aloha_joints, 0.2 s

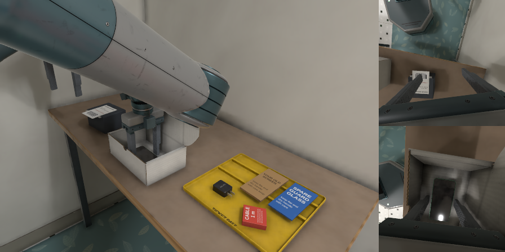R joints 55 20 -81 79 -121 80 -11, 609 -88 17, 0 0 -100, 94 -35 0, 79. L joints 41 26 -24 87 39 -115 22, 650 314 164, 0 0 -100, 0 100 0, 128. Torso joints 843. Base. Camera 33 -536 502, 80 40 -46, 46 -89 4
[0.711, 0.447, -0.415, 1.517, 0.672, -2.013, 0.385, 1.00, 0.963, 0.349, -1.411, 1.376, -2.120, 1.404, -0.189, 0.62, 0.843, 0.000, 0.000, 0.000]

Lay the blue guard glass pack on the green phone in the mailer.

[0.711, 0.447, -0.415, 1.517, 0.672, -2.013, 0.385, 1.00, 0.975, 0.357, -1.406, 1.404, -2.112, 1.426, -0.175, 0.62, 0.843, 0.000, 0.000, 0.000]
